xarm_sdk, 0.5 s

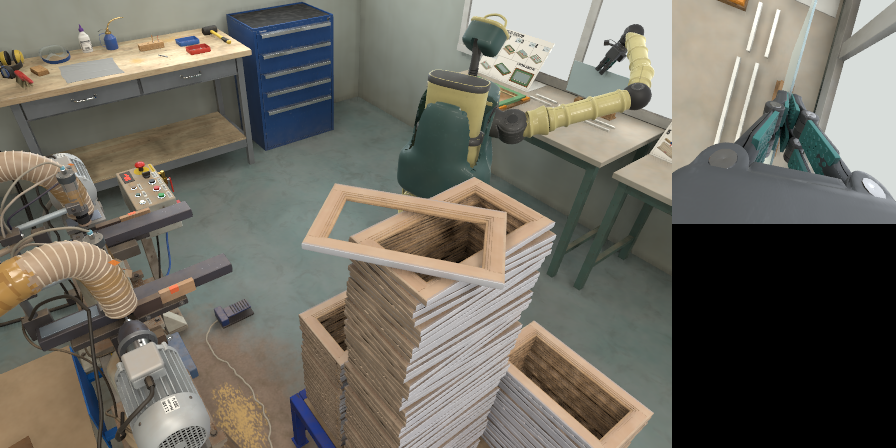R 816 -450 238, 19 38 -91, 92 -38 4, 3. Base. Camera -2038 -637 1153, 66 43 -62, 55 -84 0
arm.set_servo_cartesian([815.5, -450.2, 238.1, 177.7, -24.9, 68.4])
arm.set_gripper_position(20)
base.move(0.0, 0.0, 0.0)

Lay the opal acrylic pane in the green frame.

arm.set_servo_cartesian([756.4, -344.6, 260.3, 166.3, -24.2, 73.3])
arm.set_gripper_position(0)
base.move(0.1, 0.0, 0.0)
